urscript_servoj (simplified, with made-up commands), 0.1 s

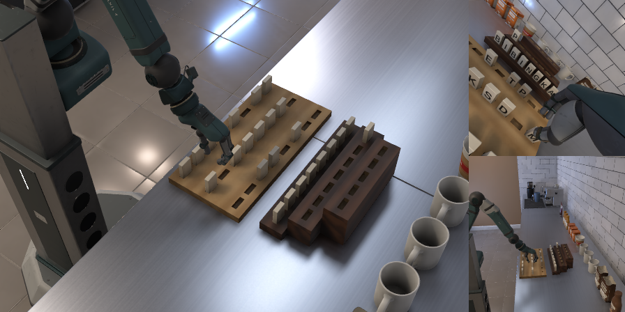R joints 91 20 131 -9 -2, 66 -471 976, -2 -2 -100, 1 -100 2, 26, tips 15 26 125, 24 67 125, 6 68 125. Torso joints 685. Base. Camera -675 -1090 2099, 52 39 -76, 58 -81 -2
servoj([1.5873, 0.3477, 2.2905, -0.1595, -0.0368])
rq_move(186)
set_thumb([0.015, 0.026, 0.125])
set_index([0.024, 0.067, 0.125])
set_middle([0.006, 0.068, 0.125])
set_torso([0.685])
set_base([0.000, 0.000, 0.0000])

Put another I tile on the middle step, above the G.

servoj([1.6298, 0.3027, 2.4270, -0.2367, -0.0840])
rq_move(185)
set_index([0.024, 0.067, 0.126])
set_base([0.000, 0.000, 0.0002])
